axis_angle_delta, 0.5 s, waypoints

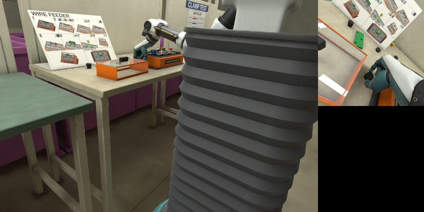R 595 -203 879, 0 0 -100, 100 9 0, 15, tips 16 26 124, 16 68 125, 6 43 74, -10 40 66, -22 39 60. Base. Camera -158 619 1089, 55 -74 -38, -79 -61 6

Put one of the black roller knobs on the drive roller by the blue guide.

position: 0.0 0.0 0.0; gripper: 0.0; thumb: 0.1 1.5 -0.3; index: 0.2 -1.4 -0.3; middle: 0.0 0.0 -0.3; ring: 0.0 0.0 -0.3; little: 0.1 0.0 -0.3
base: 0.0 0.0 0.0
